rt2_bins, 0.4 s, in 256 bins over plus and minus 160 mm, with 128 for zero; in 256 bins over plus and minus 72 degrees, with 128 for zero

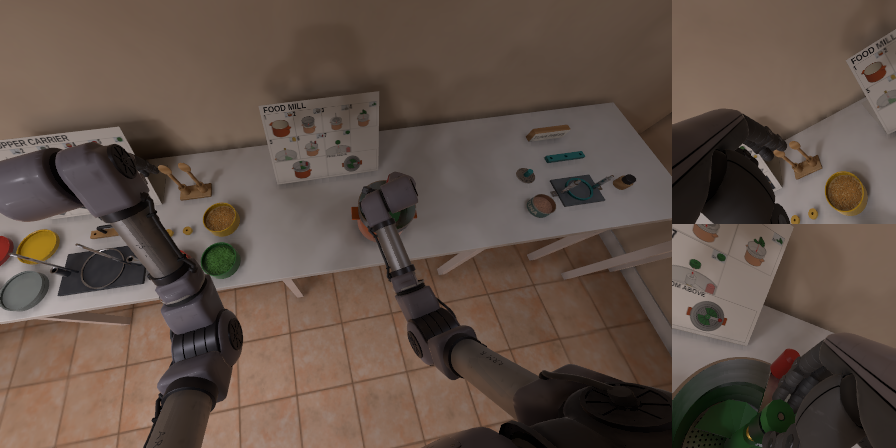R 549 -325 192, 0 1 -100, 76 -65 -1, 25, tips 15 27 124, 22 67 125, 5 66 125, -12 43 56, -28 40 51. L 601 236 462, 0 0 -100, -100 0 0, 96, tips 15 12 123, 26 -105 124, 5 -106 125, -16 -106 122, -40 -102 103. Base. Camera 215 -20 930, 38 -14 -92, -35 -94 0

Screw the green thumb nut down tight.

0 128 128 128 128 127 94 229 129 130 128 128 128 128 128 128 128 128 128 128 128 128 128 128 128 128 128 128 128 0 128 128 128 128 128 128 128 128 128 128 128 128 128 128 128 128 128 128
